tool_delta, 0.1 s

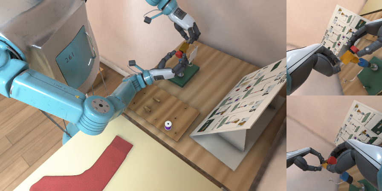R 106 549 613, 62 -29 73, 74 -9 -67, 33, tips 15 23 124, 23 71 126, 7 70 126. L 157 517 675, 38 92 10, -69 21 69, 12, tips 15 -32 124, 24 -58 125, 6 -58 125. Base. Camera 1507, -5 79 60, 100 7 0

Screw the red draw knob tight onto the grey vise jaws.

R499501500500500500499t501500500i500499500m500500500 L500500500500500500488t502483494i497511496m500508496 B500500500
